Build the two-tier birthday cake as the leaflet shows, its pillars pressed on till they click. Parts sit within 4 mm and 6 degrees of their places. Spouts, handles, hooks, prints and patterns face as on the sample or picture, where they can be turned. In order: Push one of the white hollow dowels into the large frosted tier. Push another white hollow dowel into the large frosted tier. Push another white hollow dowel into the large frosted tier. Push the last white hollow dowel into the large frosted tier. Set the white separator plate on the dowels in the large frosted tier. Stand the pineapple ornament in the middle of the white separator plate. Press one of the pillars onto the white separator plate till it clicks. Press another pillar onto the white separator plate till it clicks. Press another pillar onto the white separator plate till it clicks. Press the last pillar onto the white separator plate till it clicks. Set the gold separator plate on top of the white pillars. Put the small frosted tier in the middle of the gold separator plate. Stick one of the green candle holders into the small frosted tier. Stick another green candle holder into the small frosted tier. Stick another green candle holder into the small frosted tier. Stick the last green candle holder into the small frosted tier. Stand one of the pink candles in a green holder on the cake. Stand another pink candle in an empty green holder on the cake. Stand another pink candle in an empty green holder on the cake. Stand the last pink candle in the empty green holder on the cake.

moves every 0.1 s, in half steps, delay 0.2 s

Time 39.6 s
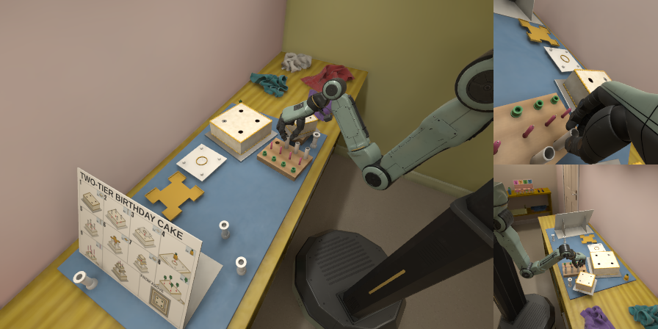C549 R546670438497600501401497516008t519543648i531570650m508570649r486549574e621665382

R472428527499510498500t503521493r500501497
R454428542499512498500
R439440554500512500500t503522492i498488496m500491496r500501497
R431452561500512500500i498487495m500490495r500501497
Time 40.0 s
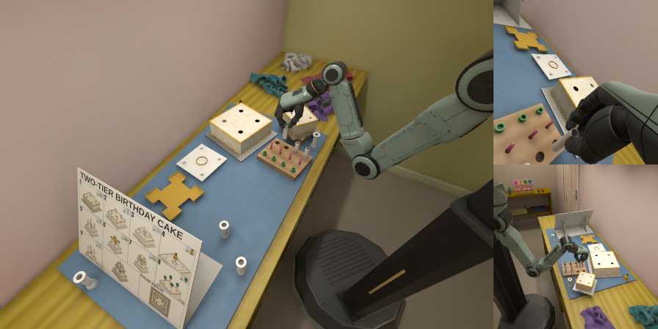C549 R542655442497600501403497523007t519543648i531570650m507569649r486550571e613662391

R427462567500512500500t503524491i497486495r500501498
R425472568501512502500t504527489i496485494m500488494r500501499
R423482569501512502500t504528488
R422490571503512501500
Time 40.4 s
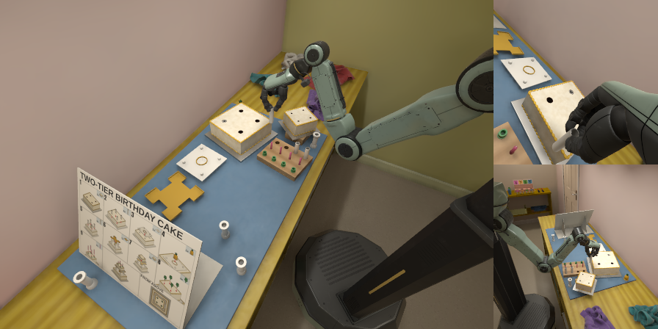C549 R526645456498600500405498531007t519543648i531570650m507569649r486551568e599652405

R422496571503512501500i497484494
R424504571503512503500
R427512567503512503500
R438518557503512501500
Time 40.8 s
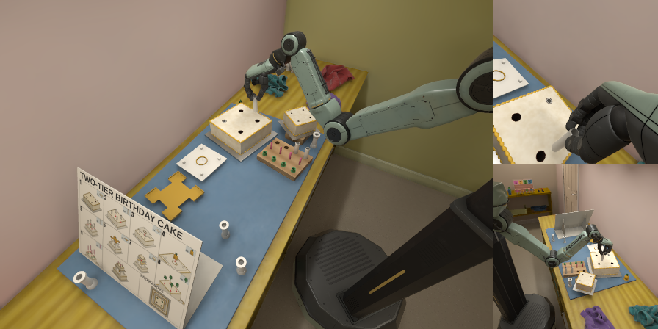C549 R509643472498600500408498540007t519544648i531571650m508569649r486551568e587641414

R454520542503510501500
R470520528503508503500
R483516517501506504500
R493512509
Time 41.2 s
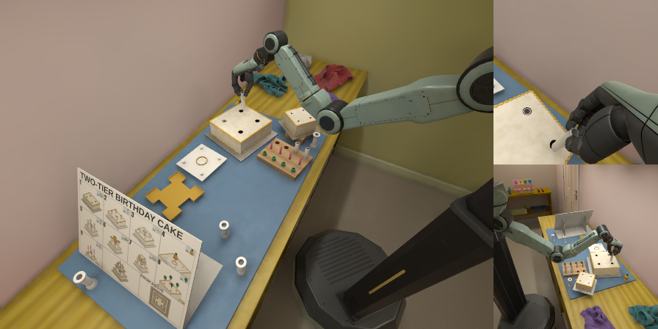C549 R497647483498600501412498547007t519544648i531571650m508569649r486551568e580632419

R499506503503502501500
R500502500
hold
hold
